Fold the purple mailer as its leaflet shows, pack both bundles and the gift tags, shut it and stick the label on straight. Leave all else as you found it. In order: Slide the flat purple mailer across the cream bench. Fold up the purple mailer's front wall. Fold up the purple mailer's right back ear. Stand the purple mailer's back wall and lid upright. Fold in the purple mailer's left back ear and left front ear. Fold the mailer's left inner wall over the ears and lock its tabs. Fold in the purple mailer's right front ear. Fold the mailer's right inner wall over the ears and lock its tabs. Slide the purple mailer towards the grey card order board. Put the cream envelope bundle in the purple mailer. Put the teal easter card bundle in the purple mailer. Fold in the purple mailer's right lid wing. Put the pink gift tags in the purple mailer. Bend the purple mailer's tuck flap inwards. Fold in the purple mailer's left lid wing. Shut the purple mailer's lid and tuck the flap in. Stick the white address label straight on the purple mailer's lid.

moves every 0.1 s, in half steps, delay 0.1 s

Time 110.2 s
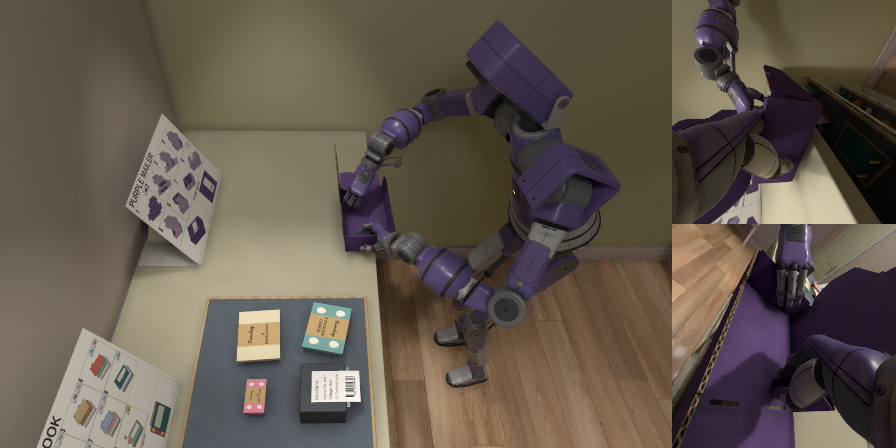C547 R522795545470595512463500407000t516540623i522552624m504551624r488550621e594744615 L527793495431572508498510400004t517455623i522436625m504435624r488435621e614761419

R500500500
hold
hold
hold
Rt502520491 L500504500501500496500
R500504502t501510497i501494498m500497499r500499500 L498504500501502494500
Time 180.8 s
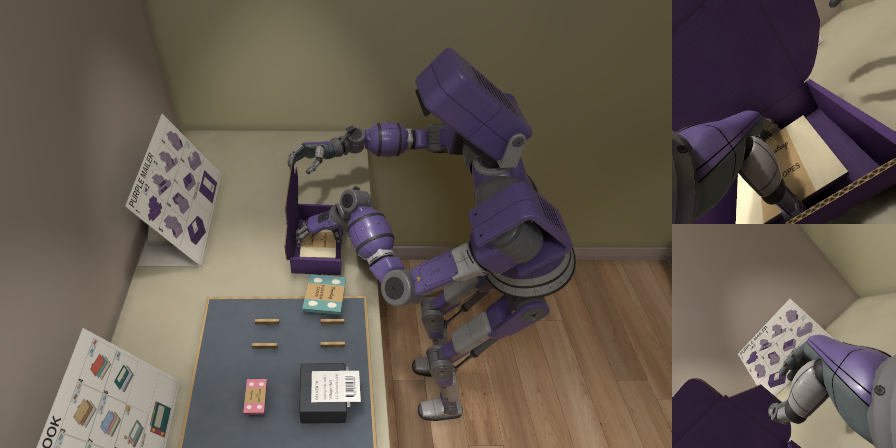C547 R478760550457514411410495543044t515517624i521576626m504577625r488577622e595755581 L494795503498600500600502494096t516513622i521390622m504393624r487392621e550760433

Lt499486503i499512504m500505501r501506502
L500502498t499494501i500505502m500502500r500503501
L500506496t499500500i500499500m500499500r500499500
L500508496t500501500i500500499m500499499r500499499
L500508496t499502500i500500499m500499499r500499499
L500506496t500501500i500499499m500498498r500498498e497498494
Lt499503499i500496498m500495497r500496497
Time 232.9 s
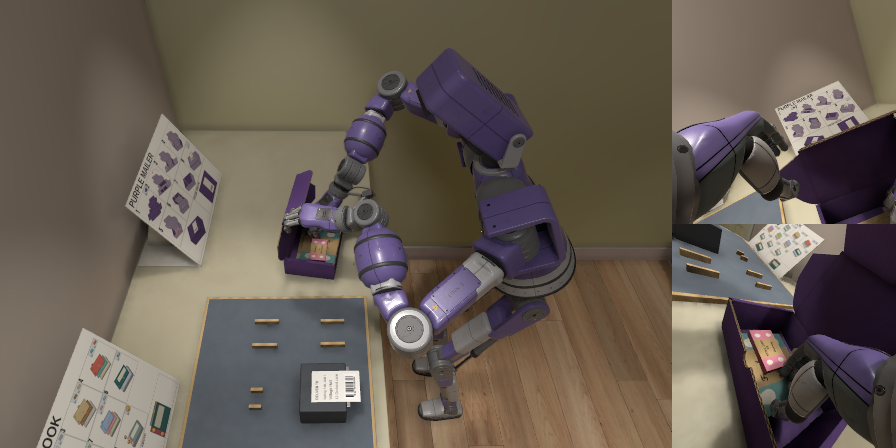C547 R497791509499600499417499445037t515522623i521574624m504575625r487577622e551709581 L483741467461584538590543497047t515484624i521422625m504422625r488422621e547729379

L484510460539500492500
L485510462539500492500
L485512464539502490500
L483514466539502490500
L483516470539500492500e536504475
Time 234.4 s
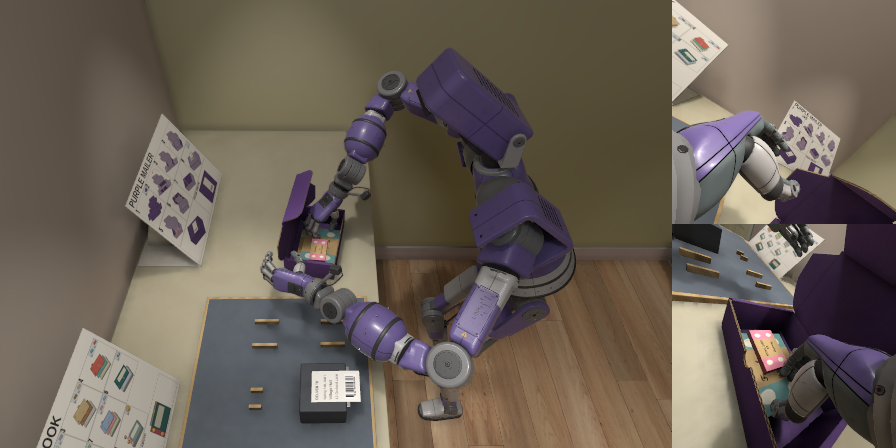C547 R497791509499600499417499445037t515522623i521574624m504575625r487577622e551709581 L470754453477518596597508522047t515484624i521422625m504422625r488422621e565742371

L485544507508500497500
L491528505
hold
hold
L498500522t500499500i500501500m500502500r500501500
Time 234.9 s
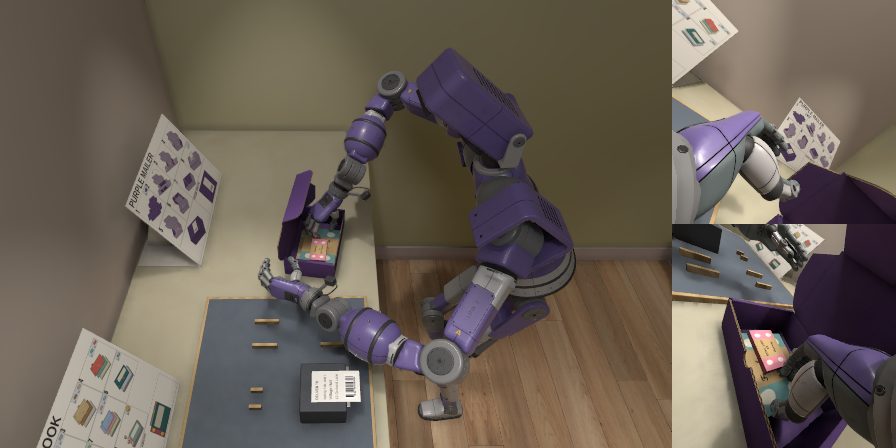C547 R497791509499600499417499445037t515522623i521574624m504575625r487577622e551709581 L468760454477514596597506523047t515484624i521422625m504422625r488422621e564744374

L496500544t500496500i500505500m500505500r500505500
L497502554
L495502550500498500500t500496500i500505500m500505500r500505500
L497502534t500496500i500505500m500505500r500504500
L499502516i500505500m500505500r500504500
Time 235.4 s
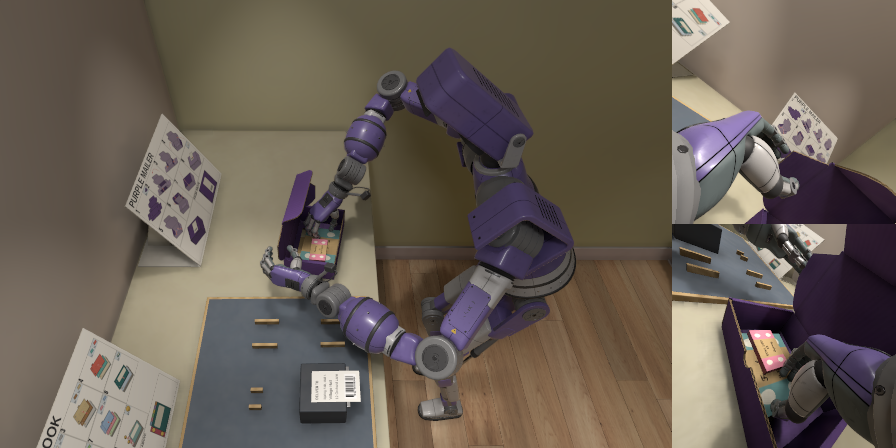C547 R497791509499600499417499445037t515522623i521574624m504575625r487577622e551709581 L468760465476514596597506523036t515480624i521429625m504429625r488428621e563752382

L498502504t500497500i500505500m500505500r500504500
Lt500497500i500505500m500505500r500504500
Lt500496500i500505500m500505500r500504500
L498500502i500505500m500505500r500504500
Lt500496500i500505500m500505500r500504500
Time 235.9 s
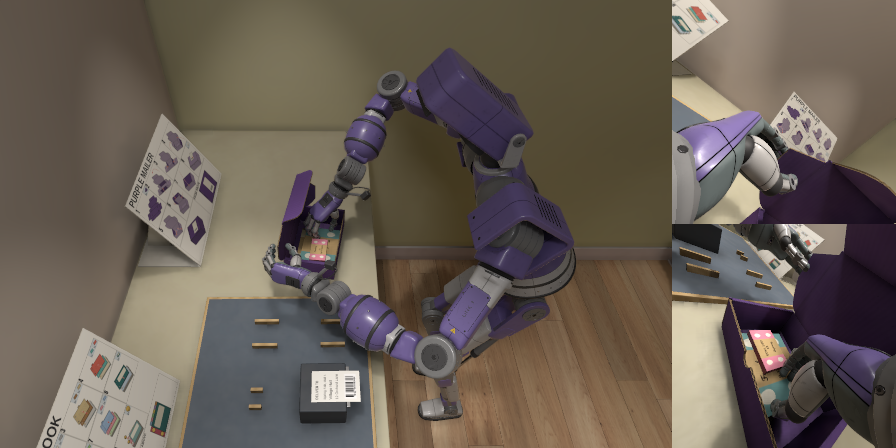C547 R497791509499600499417499445037t515522623i521574624m504575625r487577622e551709581 L468760465476514596597506523023t515475624i521437625m504436625r488434621e563753382

Lt500496500i500505500m500505500r500504500
Lt500496500i500505500m500506500r500504500
Lt500496500i500505500m500506500r500504500
Lt500496500i500505500m500506500r500504500
Lt500496500i500505500m500506500r500504500
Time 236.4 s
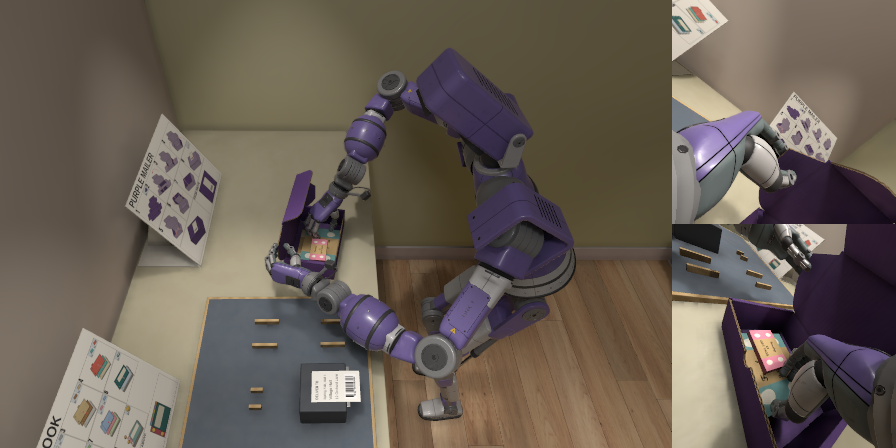C547 R497791509499600499417499445037t515522623i521574624m504575625r487577622e551709581 L468759466476514596597506523010t515469624i521444626m504445626r488440621e563753382

Lt500496500i500506500r500504500
Lt500496500m500501499r500504500
Lt500496500r500504500
Lt500499500i500503499m500501499r500505500
Lt500491497i500508497m501504499r500508500
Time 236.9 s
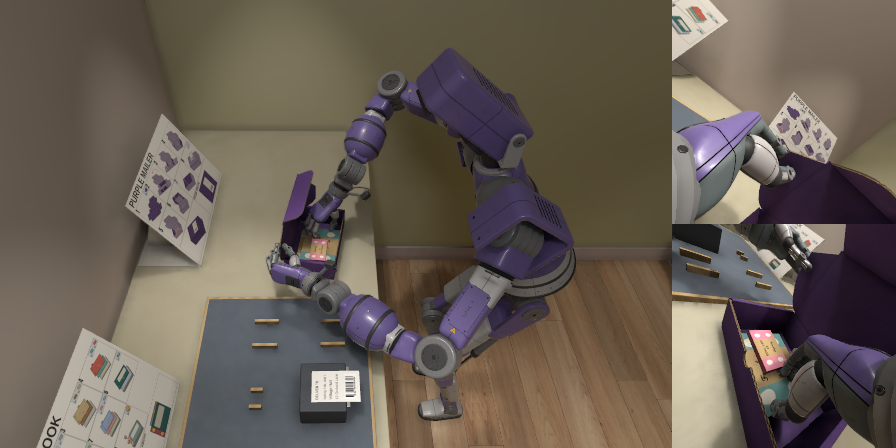C547 R497791509499600499417499445037t515522623i521574624m504575625r487577622e551709581 L468759465476514596597506523002t515466625i521449626m504448625r488447622e563753382

Lt502480492i499514494m501507497
Lt503471487i498517492m501509496r500504498
Lr501505497
hold
Lr501504498
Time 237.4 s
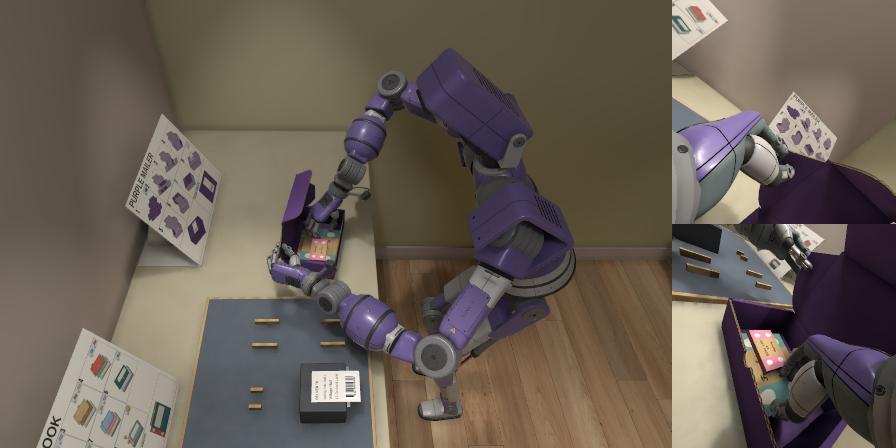C547 R497791509499600499417499445037t515522623i521574624m504575625r487577622e551709581 L468760466476514596597506523000t516463624i522451625m504451625r488450622e563753382

hold
hold
L514502503500492500500
L530502507500482500500
L535502509502472500500
L529500515502468500500
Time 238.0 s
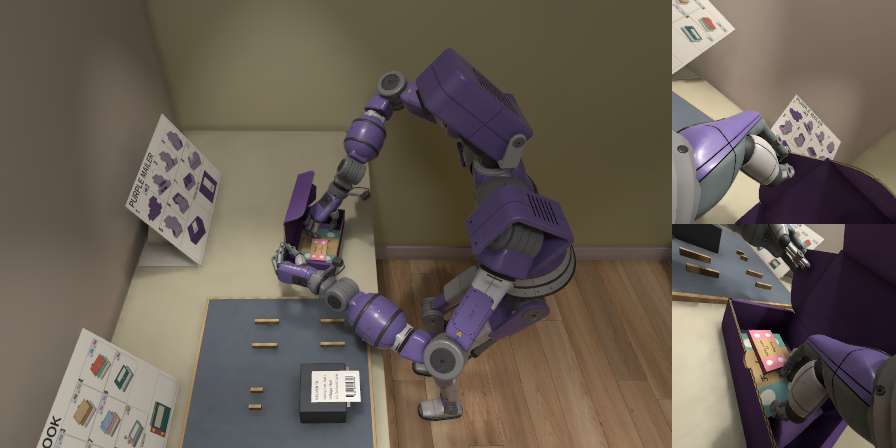C547 R497791509499600500417499445037t515522623i520573624m504575625r487577622e551709581 L472760466466514593594506534000t515463624i522451625m504450625r488449622e574765390

L528500521502464498500e581580622
L526500522500468500500e569558619
L516500518500478500500
hold
L499500506
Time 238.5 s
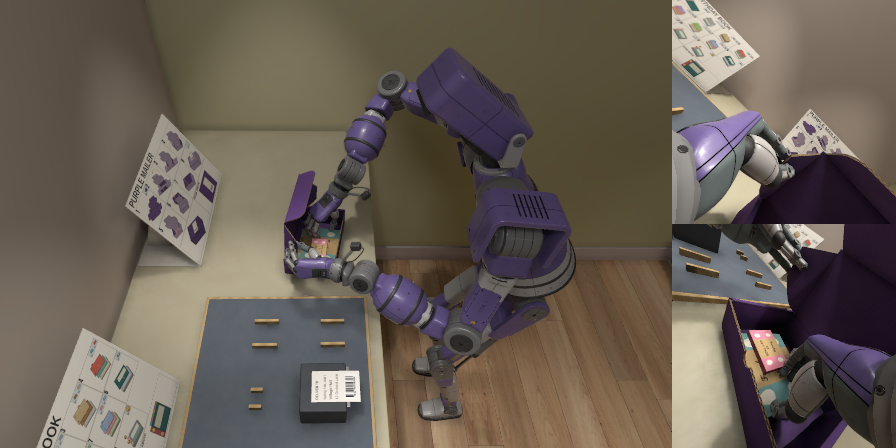C547 R497791509499600500417499445037t515522623i520573624m504575625r487577622e551709581 L476760468446514583584506554000t516463624i522451625m504451624r488451621e588778413

hold
hold
R506528505 L509496509502512500500t502484494i498509496m500504498r500501500
L517494512502526500500t500499500i500501500m500501500r500501500
L523494516500532500500t500501500i500499500m500499500r500499500
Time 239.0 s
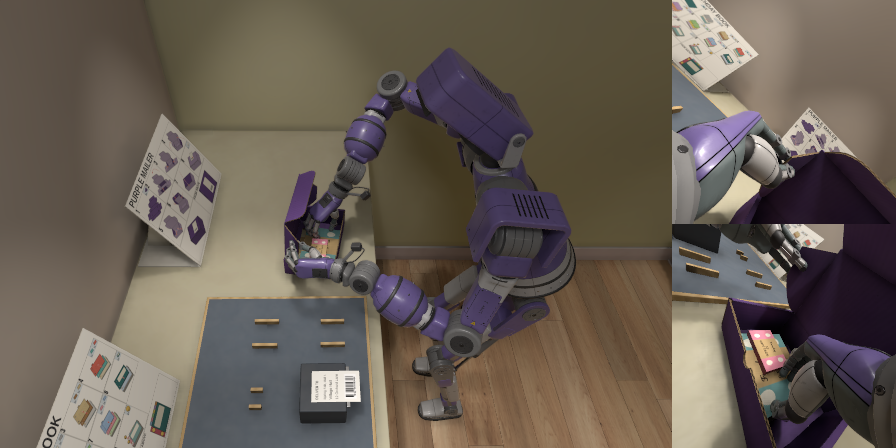C547 R497791509499600500417499445037t514521623i520573624m504574624r487577622e551709581 L479760469455514588589506545001t516465624i522449626m504450625r488452621e586776406

L526496522500534500500t500501500i500499500m500498500r500498500
L527496531500534500500t500500499i500499499m500499499r500497500
L523496534502532500500t500498499i500500499r500496500
L519496538502522500500t500499498i500491498m501494498r500490500
L515500538t500505499i500483497m501488499r500485501
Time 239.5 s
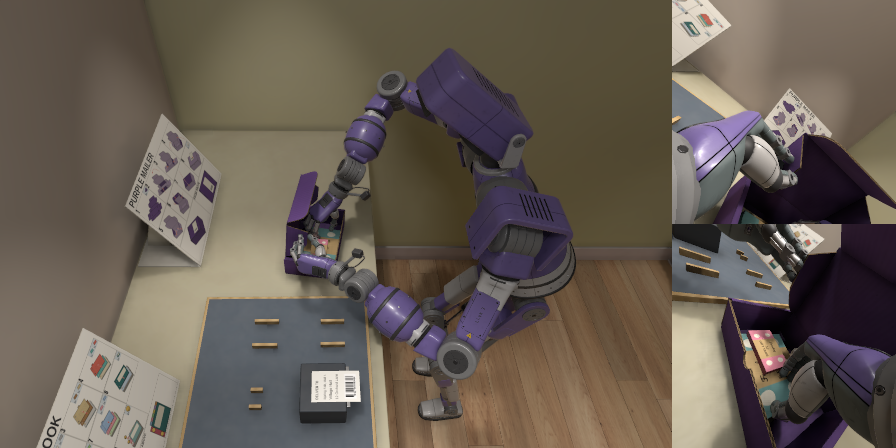C547 R497791509500600500417499445037t514521623i520573624m504574624r487577622e551709581 L485759475475513596597506524009t516470624i522446627m504445625r488446621e578767390

L509504531t500514500i500473495m500483500r500482501
L502502518t500514500i500472495m500486500
L497498470498508500500t500507500i498478497m500489501r500490500
L491496425498516500500t500502500i497489498m500493501r499492500
L477496418500520500500i499504503m500494501
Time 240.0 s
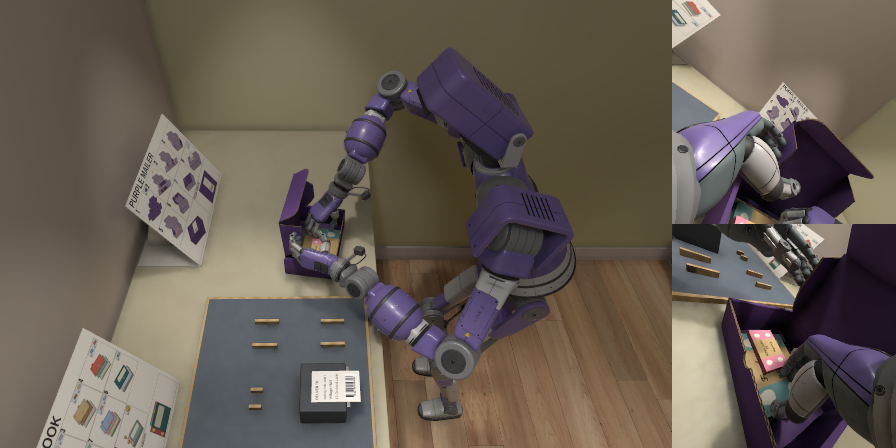C547 R498791509499600500417499445037t514522623i521574624m504575625r487577622e551709581 L486758472481514597598506518051t515484624i521412621m504425625r488426622e575760382

L464498432500520498500i500511504m500497500
L457500442500518498500i501510504m499500500r500499500e427370445
L440502456500520500500i501506502m500501500e419392485
L419504485500526500500m500501500e403418529
L428502523498522498500
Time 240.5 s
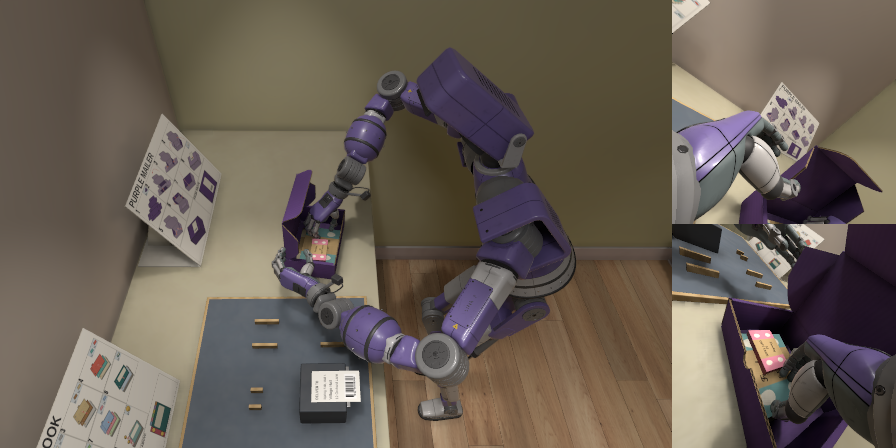C547 R498791509499600500417499445037t514522623i520573624m504574625r487577622e551709581 L474758460500513599600506499046t515484624i521423625m504423625r487423622e555731373

L464500565i500501500
L498502586
L513502581498500500500
L509500573
L500502562
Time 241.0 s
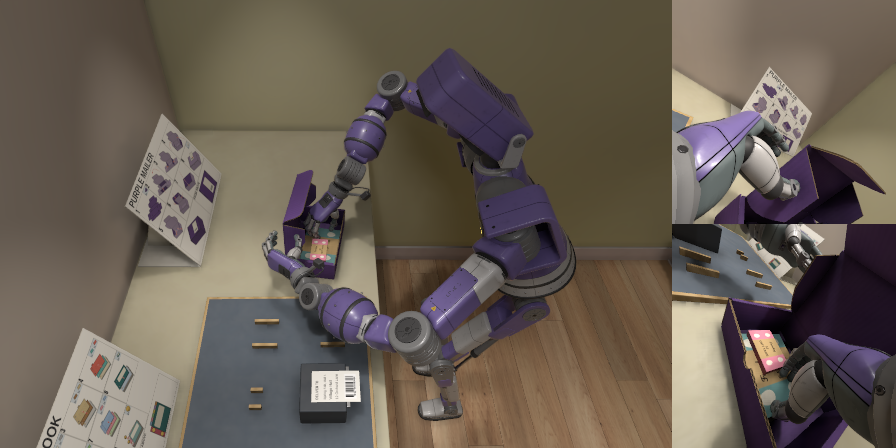C547 R497791509499600500417499445037t514521623i520573624m504574624r487577622e551709581 L471758478506514599600505494045t515483624i521423625m504423625r487423622e546733383

L496502546
L498502524
Lt500499500
hold
hold
L494502501t500501500i500505500m500505500r500505500
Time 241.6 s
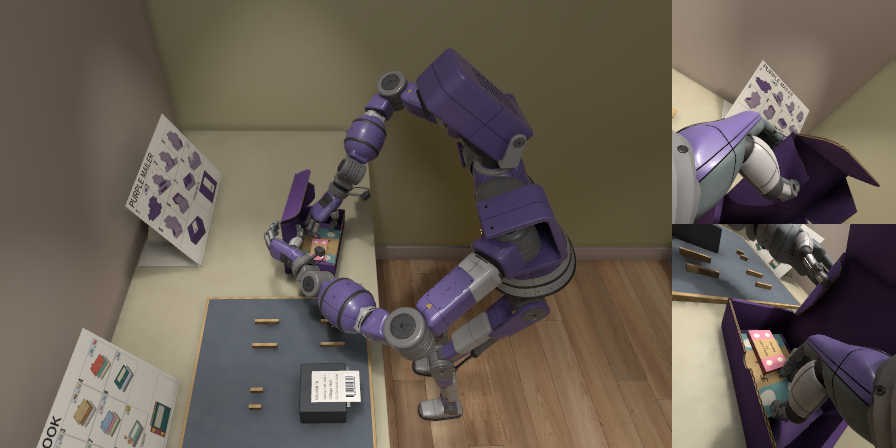C547 R497791509499600500417499445037t514521623i520573624m504574624r487577622e551709581 L471758484505514599600505494045t515483624i521424625m504423625r487423622e545736386

L492502503
L490502503i500505500m500505500r500505500
L492502503i500505500m500505500r500505500
L492502503i500505500m500505500r500505500
L492502503500502500500i500505500m500505500r500505500
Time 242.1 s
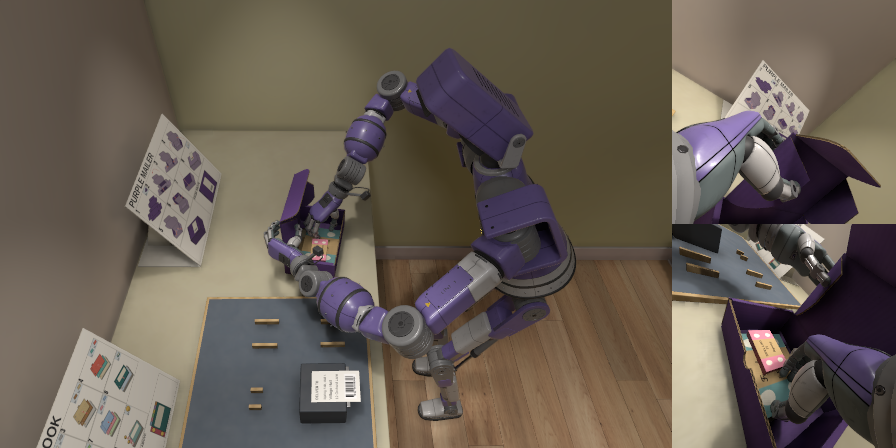C547 R497791509499600500417499445037t514521623i520573624m504574624r487577622e551709581 L470758484506514599600505493038t515485624i521432625m504432625r487431622e544735387

L492502503i500505500m500505500r500505500
L494502501500500500500i500505500m500505500r500505500
Li500505500m500505500r500505500
Li500505500m500505500r500505500
Li500505500m500505500r500505500
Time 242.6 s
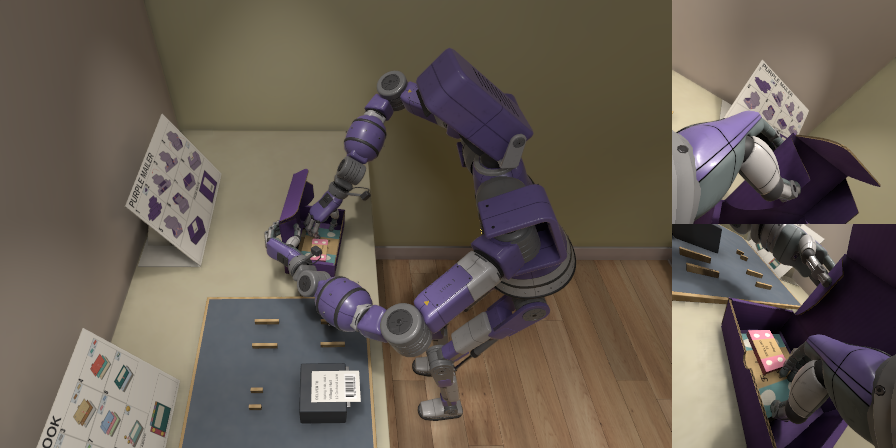C547 R497791509499600500417499445037t514522623i520573624m504574624r487577622e551709581 L470758484506514599600506493031t515486624i521440625m504439625r487439622e543734388

Li500505500m500505500r500505500
Li500505500m500505500r500505500
Li500501500m500505500r500506500
Lm500506500r500506500
Lt500494500i500503499m500501499r500506500
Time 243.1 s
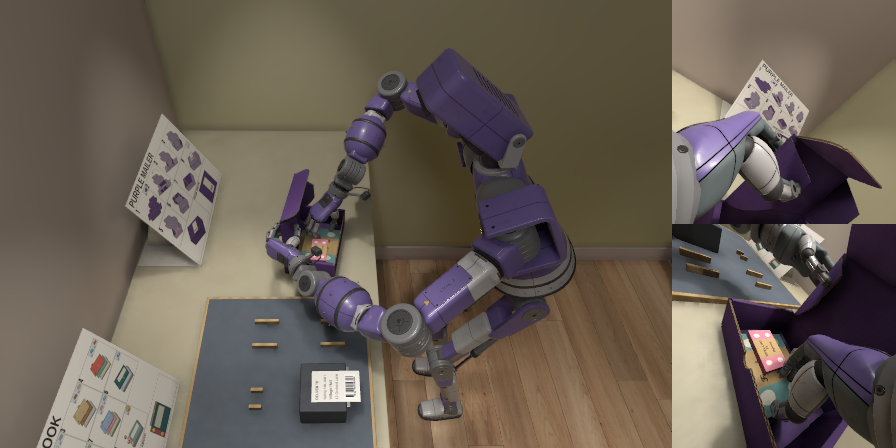C547 R497791509499600500417499445037t514521623i520573624m504574624r487577622e551709581 L469758484506514599600506493027t515487624i521443626m504445626r487446622e543734388

Lt501486499i499507498m500501498
Lt501478497i499510497m500503498r501503499
L498504504t502476495i499511495m500505497r501505498
Lt501484496i499510496m500504498r501505497
Lt500488497i499512496m500506499r501506497
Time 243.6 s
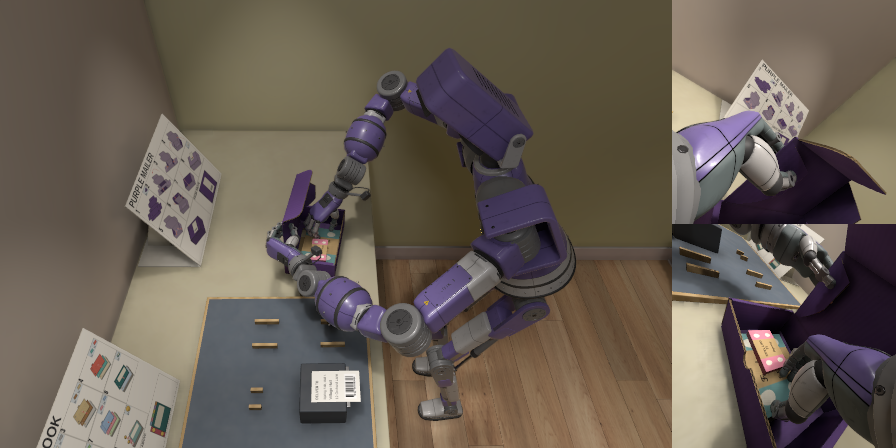C547 R497791509499600500417499445037t514522623i520573624m504574624r487577622e551709581 L470758485506514599600506493004t516469622i521451623m504450623r488451621e543735388

hold
Lt500488497i499512496m500506499
Lt501485497i499512496m501506499
R505524507 Lt501484496m501506498r500503499
R508490503i501503501 Lt501483496i501512495m501506498
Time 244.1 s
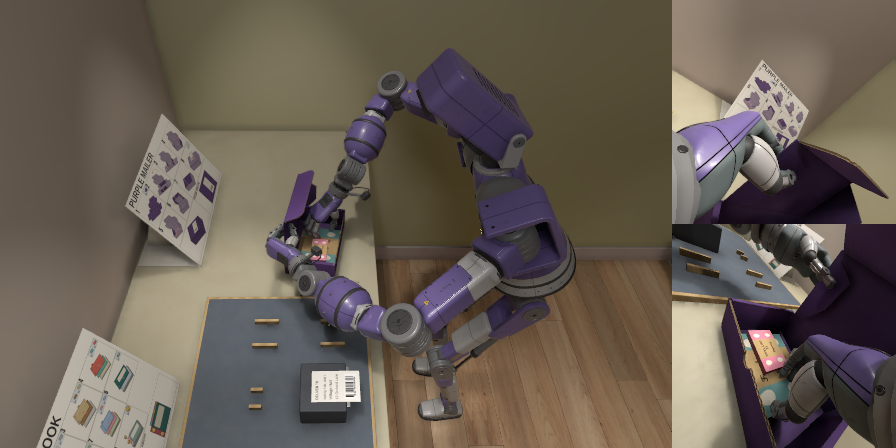C547 R498791509500600500417499445037t514522623i520574624m504574624r487577622e551709581 L469758484506514599600506493003t515471624i517454624m504453625r488453620e543735388

R510446499t501495501i501504501m500503501r500501500e509464511
R517406494498502502500t500496501m500502500e517448516
R531396493500504502500e524448520 Lt499481494i498508496
R533408493498514502500e524462518
R525418492496526504500e517472512
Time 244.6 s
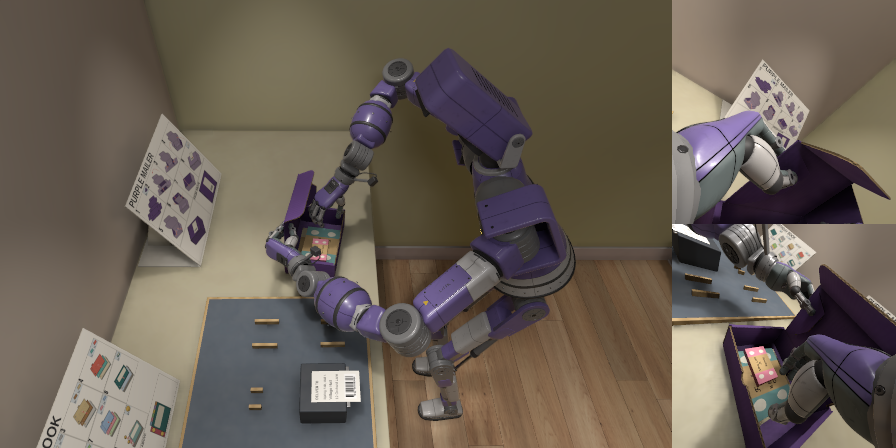C547 R503770507499600499414498449047t515516625i521577625m504578625r487578622e556699585 L469758484506514599600506493003t516472624i523455624m505454625r488454620e543734388

R517428492494534503500
R513430493493536505500 Lm500506496
R509428491491538505500
R507430493491538505500
R503432492493538505500e482464478
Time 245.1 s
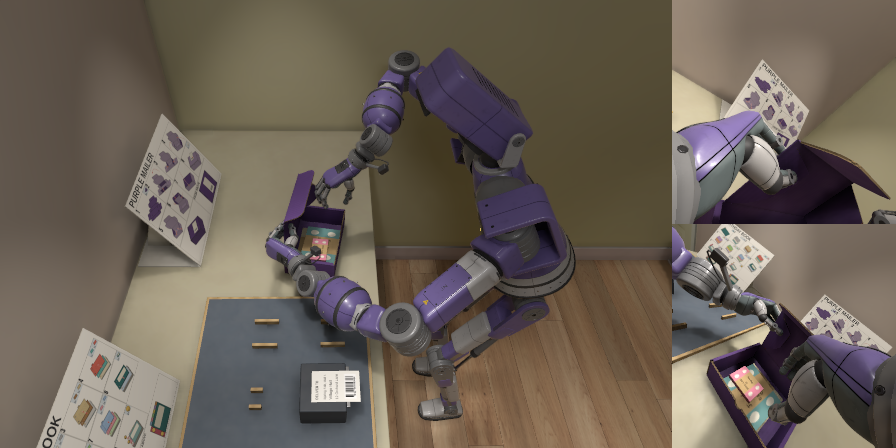C547 R506751505492600494402491480047t515516625i521577625m504578625r487578622e556694585 L469758484506514599600506493002t516472624i523454624m503454624r488453620e543734388

R497430494493538505500
R491432493493538505500 Lm502507496r501501500
R484436495493536505500
R460452500496526504500
R429472506498516502500
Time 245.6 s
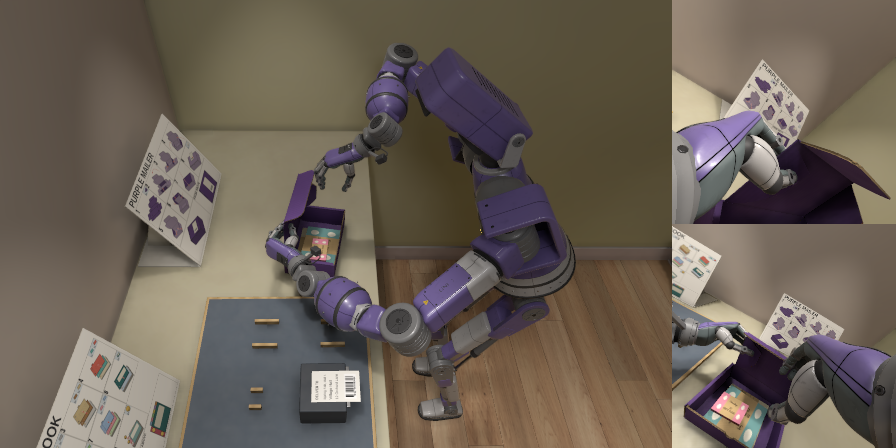C547 R500733504485599492402486514047t515516625i521577625m504578625r487578622e551685579 L469758484506514599600506493002t516472624i523454624m506454624r488453621e543734388

R407488509e482494480
R394496512e480500478
R400500513e480506480
R421506511500500502500e482508482 Lm499508495
R449514509
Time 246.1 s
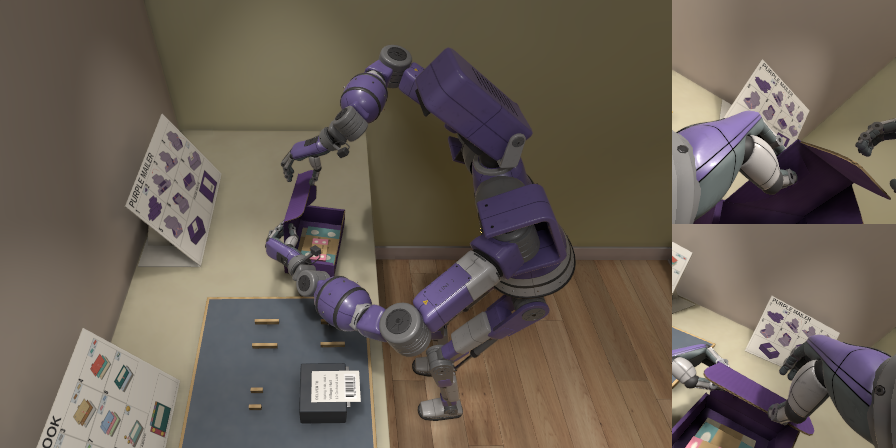C547 R476733507485599492402486516047t515516625i521577625m504578625r487578622e546685574 L469758484506514599600506493002t516472624i523454624m507454624r488453621e543735388

R471514505
R488512503
hold
hold
Lm498509494
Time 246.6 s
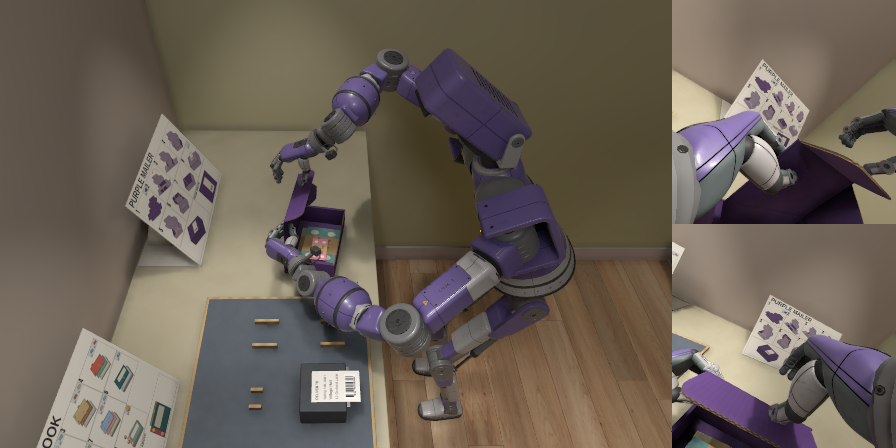C547 R474735507484598492402486516047t515516625i521577625m504578625r487578622e545687573 L469758484506514599600506493002t516472624i523454624m507454624r488453621e543735388

R502502500t500501500i500499500m500499500r500499500
R510516499500502498500
R520532498500504496500
R522544498499504490500
R516548499497502484500
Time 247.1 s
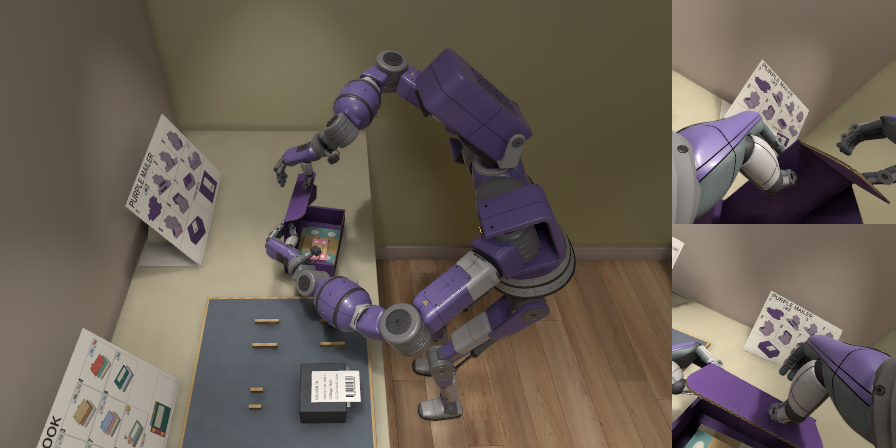C547 R478741507489599492402491518043t515519624i521577625m504577625r487577622e544689573 L469758484506514599600506493002t516472624i523455624m503454624r488453621e543735388

R504550500496500478500t500499500
R494550501494500475500e489510489 Li497507497m502509494
R494536501495500484500t500497500
R496516502499500492500t500497500
hold
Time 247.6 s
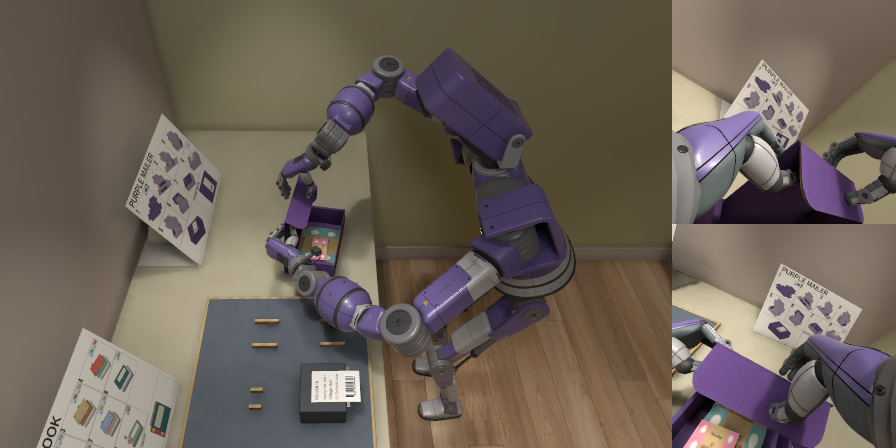C547 R478749507504599489402506518045t515516624i521577625m504577625r487577622e543691571 L469758484506514599600506493003t516472624i521454624m504454624r488453621e543735388

hold
hold
R504508500t500503500i500497500m500497500r500497500 L500502500t500487497i499505498m501507496r500501500
R510512499t500505500i500495500m500495500r500495500 Lt500496499i500501499m500502499r500501500
R512514499t500501500r500495500 L502502498t500501500i500499500m500499500r500499500
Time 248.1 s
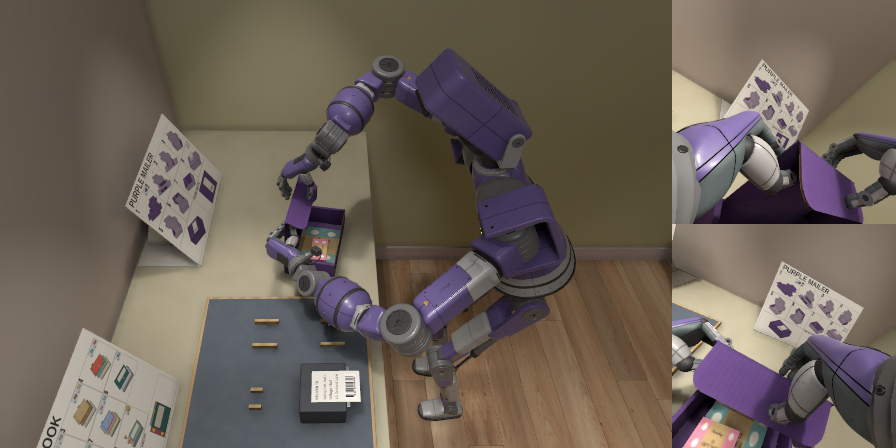C547 R479750507504599489402506518042t515518624i521574625m504574625r487575622e543692571 L470758484506514599600506493003t516473624i521455624m503454624r488453621e543735388

R512514499t500501500i499500500m500501500r500495500 L502502498t500501500i500498501r500498500
R506514501t501507499i499498499m500500499 L502502498t500500499i500496502m500497500r500497500
R502510500 L500500498t500500499m500497500r500497500
Rm500499500r500499500 L500500498t500503499i500491501m500491500r500493500
L499500490t500508500i501479502m500481501r500482501
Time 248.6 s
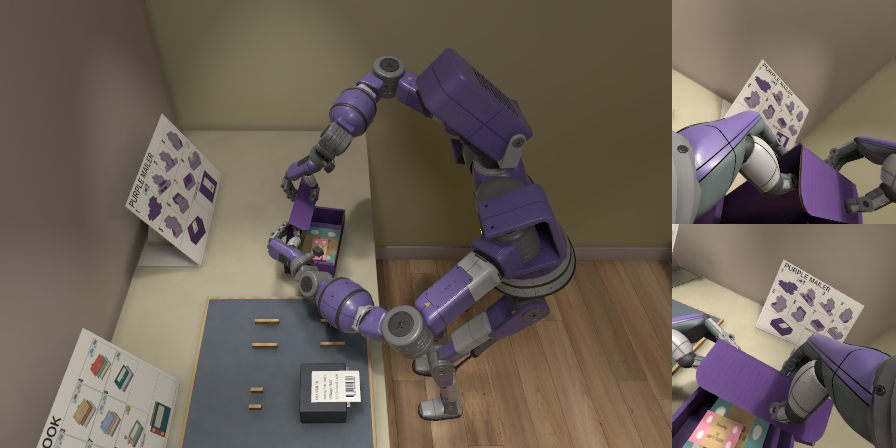C547 R481751506504599488402506518038t515519624i520571624m504573624r487570622e543692572 L471758484506514599600506493012t515478624i521451625m503450624r488449621e544735387

R498508502 L494498451t500513500i500480501m500476502r500478501
L492496413t500516500i500482500m501483501r500484500
R500508502502502502500 L498496395496496504500t500511500i499487499m501488500r500491499
R502510500 L509498404491494507500t500501501r499493500
R514514497501500506500 L528498418485488513500t500494500
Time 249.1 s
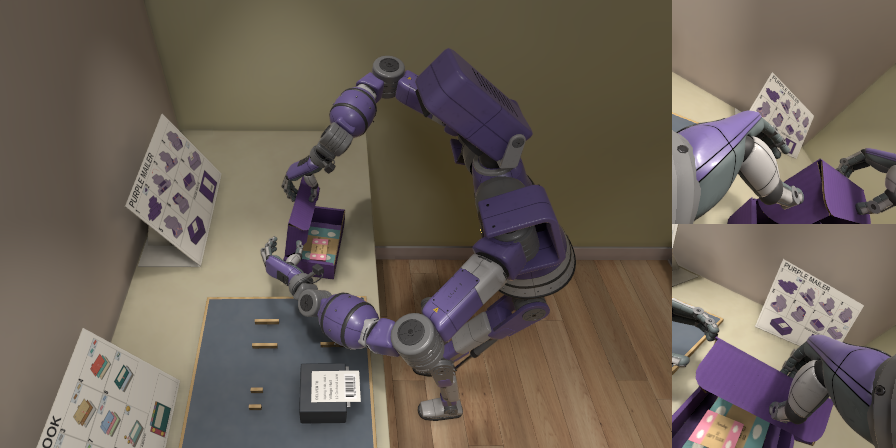C547 R482751506503599489402505518038t515519624i520571624m504573625r487570622e543692572 L471758462502519598600509496054t515493624i521424625m504424625r488425622e550729375

R528520497501500512500 L545500430478482518500t500492500
R547528494504500520500 L552500435474480522500t500493500r500499500
R557534491507500529500 L554500435474480522500t500495500
R553536491507500535500 L552498439476480520500t500496500
R547536490507500537500t500506500i500497500m500498500e496532500 L550500440476480520500
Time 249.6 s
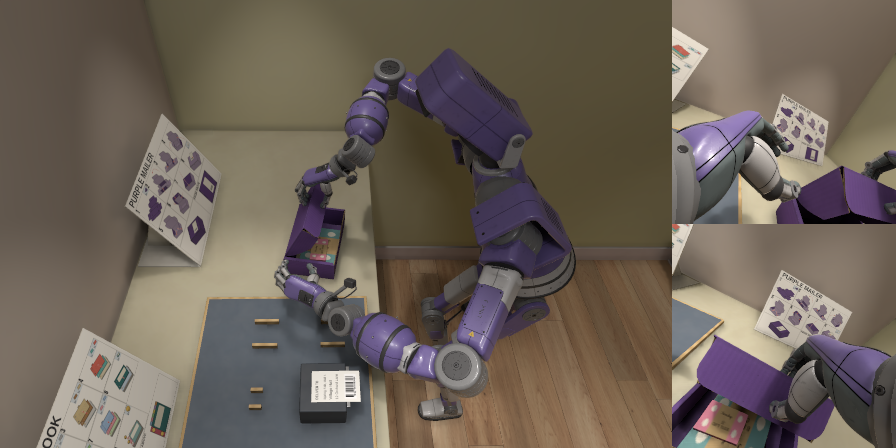C547 R492757504484598493403485518037t515520624i520571624m504573625r487571622e545697575 L483758446481537591596526509046t515485624i521423625m504423625r487423622e574734361

R539536492507500537500e489536489 L548500440476482522500
R533538493507500537500e486546483 L548500440476482522500
R531542493506500539500e482558476 L552502438474480520500
R531542493506500541500t500507499e481562470 L552502436474478520500
R527544494506500541500e485570466 L550504436476478522500
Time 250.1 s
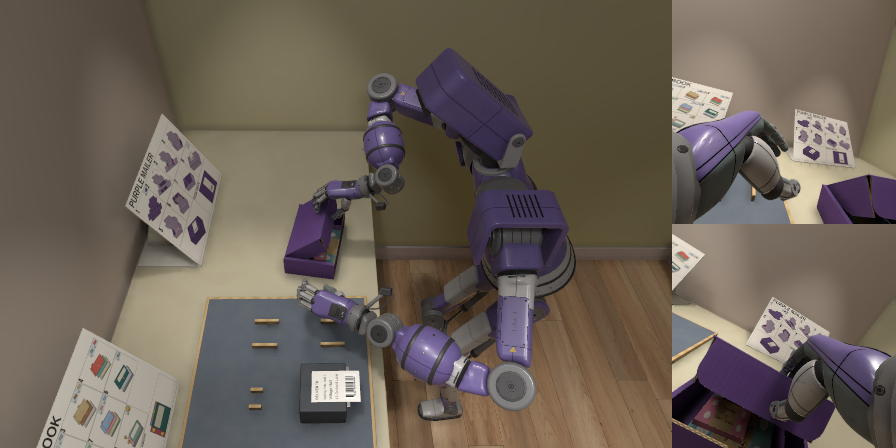C547 R500765503451587499414452516036t515520624i520570625m504572625r487571622e541709570 L496758429458551575587547517045t516484624i521423625m504423625r487423622e601741359

R523546494506500541500t500508499i500497500m500498500e497586472 L550504434476480524500
R519544494505500537500e508590477 L552504437476480522500
R514538495505500531500e514580483 L552504438476478520500
R508526497504500520500e511552489 L552504437476478522500
R502514498501500510500t501507499 L552504437474480522500
